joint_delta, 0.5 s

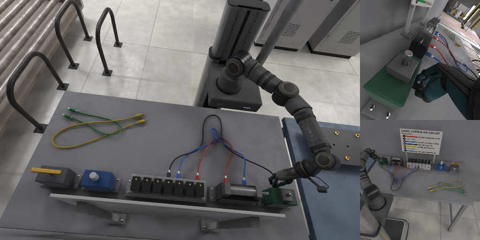R joints -51 84 -85 43 50 86 113, 602 175 53, 29 11 -95, -12 -98 -15, 7, tips 6 31 102, 22 50 107, 4 51 106. Torso joints 539. Base. Camera 806 -312 825, -52 6 -85, -7 99 11

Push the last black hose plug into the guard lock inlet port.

R466494499557498479481493t510524489i495482493m500484492 B500500500
